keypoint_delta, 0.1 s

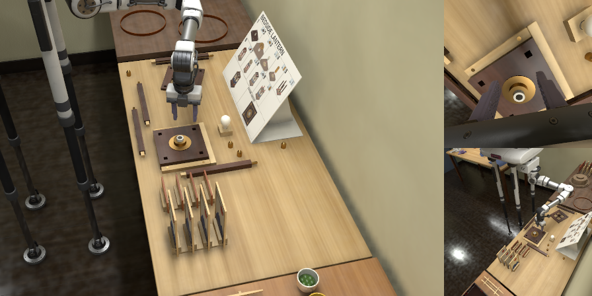R -98 1175 1347, 1 100 -1, 99 -1 -11, 56. Base. Camera 1275, 2 70 71, 100 -2 0

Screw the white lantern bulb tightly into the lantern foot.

R519492519501500470496501529 B500500500
